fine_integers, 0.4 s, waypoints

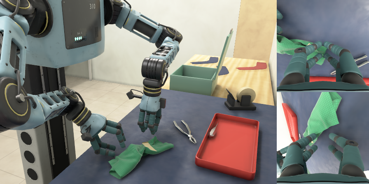R 272 -81 36, 63 31 -71, -64 -31 -70, 30, tips 19 -23 131, 19 23 131, -19 23 131, -19 -23 131. L 334 44 51, -5 0 -100, -2 100 0, 3, tips 18 9 131, 19 -9 131, -19 -9 131, -19 10 131. Base. Camera 623 -688 485, -39 85 -35, 91 42 1
27216,-8138,3587,-20602,12831,-5308,2973,1853,-2292,13131,1857,2302,13119,-1857,2311,13113,-1857,-2318,13118,33402,4389,5088,269,-30932,2,254,1837,927,13101,1857,-947,13108,-1857,-929,13072,-1857,985,13149,0,0,0

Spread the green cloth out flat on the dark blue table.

27236,-8309,3552,-20587,12850,-5303,2977,1853,-2290,13128,1857,2277,13110,-1857,2345,13104,-1857,-2347,13109,33262,4278,5033,246,-30938,1,285,1837,944,13185,1857,-1002,13087,-1857,-966,13086,-1857,1021,13110,-14,8,-1
